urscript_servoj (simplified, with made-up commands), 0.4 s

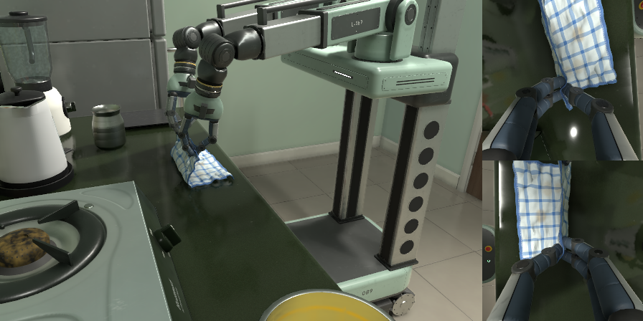R joints -23 84 188 15 -66 12, 656 150 93, 20 34 -92, 97 8 24, 0, tips 0 -7 147, 12 4 148, -12 4 148. L joints 17 85 164 14 -76 -38, 656 299 91, 20 -18 -96, -92 30 -25, 0, tips 0 7 147, 12 -4 148, -12 -5 148. Torso joints 692. Camera 861 1181 462, -32 -86 -41, -94 35 0
right: servoj([-0.4005, 1.4662, 0.188, 0.2628, -1.1496, 0.2052])
right: rq_move(255)
right: set_thumb([0.000, -0.007, 0.147])
right: set_index([0.012, 0.004, 0.148])
right: set_middle([-0.012, 0.004, 0.148])
left: servoj([0.2992, 1.4765, 0.164, 0.2365, -1.3351, -0.6688])
left: rq_move(255)
left: set_thumb([0.000, 0.007, 0.147])
left: set_index([0.012, -0.004, 0.148])
left: set_middle([-0.012, -0.005, 0.148])
set_torso([0.692])

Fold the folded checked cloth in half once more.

right: servoj([-0.4040, 1.4510, 0.175, 0.2526, -1.0968, 0.1546])
right: set_thumb([0.000, 0.006, 0.140])
right: set_index([0.012, -0.008, 0.143])
right: set_middle([-0.012, -0.007, 0.142])
left: servoj([0.3004, 1.4612, 0.145, 0.2458, -1.2733, -0.6866])
left: set_thumb([0.000, -0.008, 0.139])
left: set_index([0.012, 0.007, 0.143])
left: set_middle([-0.012, 0.007, 0.142])
